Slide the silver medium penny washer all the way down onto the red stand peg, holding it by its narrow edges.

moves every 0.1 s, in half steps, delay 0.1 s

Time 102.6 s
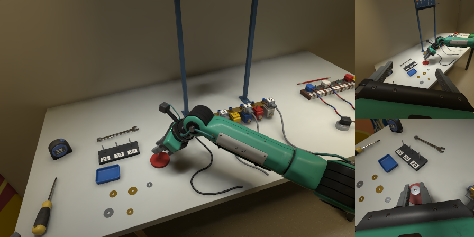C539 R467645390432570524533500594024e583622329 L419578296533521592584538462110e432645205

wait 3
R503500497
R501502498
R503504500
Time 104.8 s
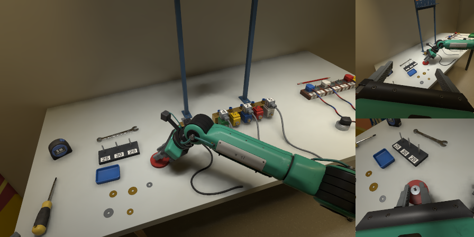C539 R467653390432570524533500594024e583625327 L419578296532521592584538462110e432645205

R504508498
R503508500
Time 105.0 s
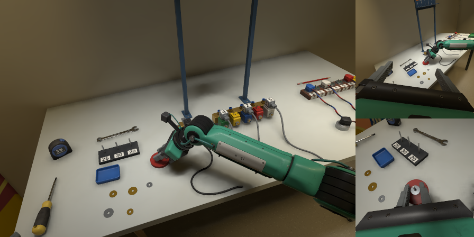C539 R467654390432570524533500594024e583625327 L419578296532521592584538462110e432645205

R501506498
hold
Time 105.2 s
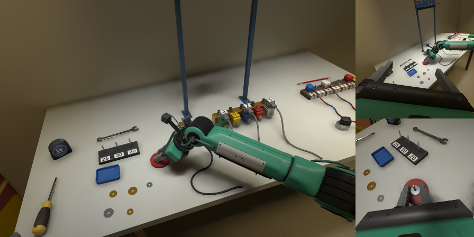C539 R468655390432570524533500594024e583625327 L419578296532521592584538462110e432645205

R503502497
R503502500
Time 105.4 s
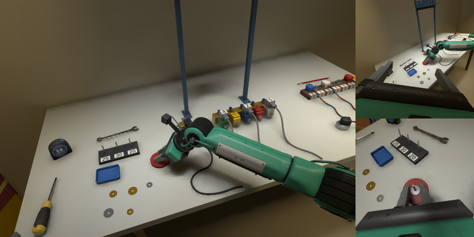C539 R467656390432570524533500594024e583626327 L419578296532521592584538462110e432645205

R503504500
R503506500
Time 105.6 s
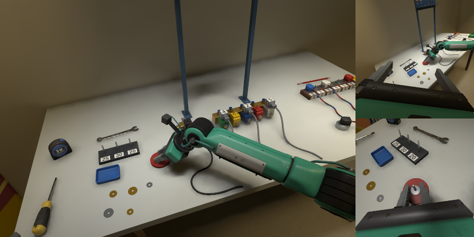C539 R467656390432570524533500594024e583626327 L419578296532521592584538462110e432645205

R503508500
R503498500500500500500
hold
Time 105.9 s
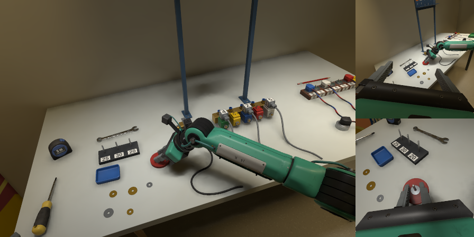C539 R467656390432569524533500594025e583626327 L419578296532521592584538462110e432645205

hold
hold
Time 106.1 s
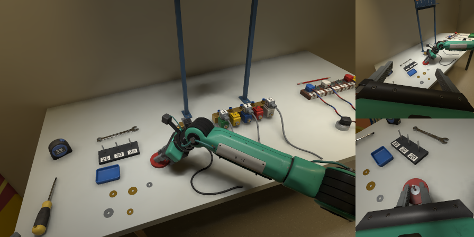C539 R467656390432569524533500594024e583626327 L419578296533521592584538462110e432645205

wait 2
R501498498500500500515
hold
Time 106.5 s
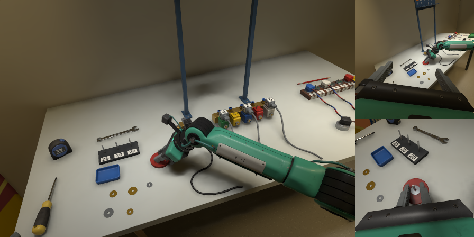C539 R468656390432569524533500594024e583626327 L419578296532521592584538462110e432645205

R503498497
hold
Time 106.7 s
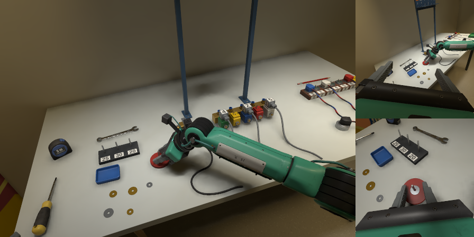C539 R467656390432570524533500594039e583626327 L419578296532521592584538462110e432645205

hold
R503486500
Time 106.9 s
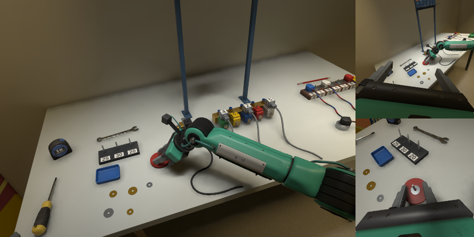C539 R468656390432570524533500594039e583626327 L419578296532521592584538462110e432645205

R504470498
R515446494
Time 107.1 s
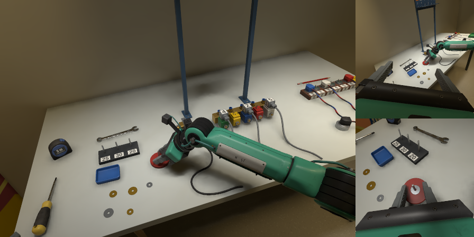C539 R468655390432570524533500594039e583626327 L419578296532521592584538462110e432645205

R527428489500500500538
R537418487
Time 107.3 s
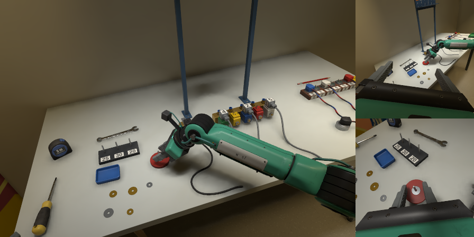C539 R468651389432570524533500594039e585625328 L419578296533521592584538462110e432645205

R542420483
R542434483
